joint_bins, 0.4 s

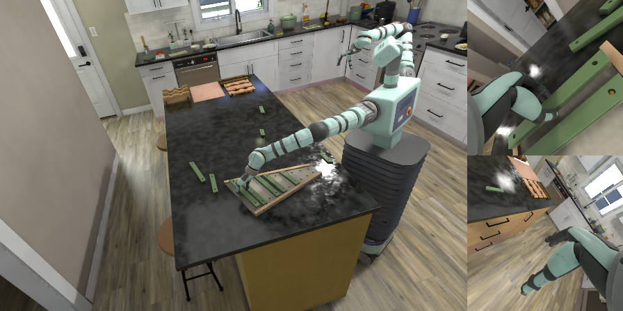R joints 144 77 -94 126 -111 104 -125, 378 -155 342, 0 0 -100, 98 -20 0, 81, tips 13 -10 103, 18 89 104, 3 90 105. L joints 25 101 -62 49 111 -45 63, 276 854 43, 1 0 -100, -14 -99 0, 22, tips 13 -21 104, 17 -55 105, 4 -55 105. Torso joints 270. Base. Camera -456 1398 976, 65 -46 -61, -65 -75 -12

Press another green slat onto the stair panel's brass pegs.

128 128 128 128 128 128 128 255 128 128 128 128 128 128 128 128 128 126 126 128 127 130 131 128 23 128 128 128 128 128 128 128 128 128 128 128 128 128
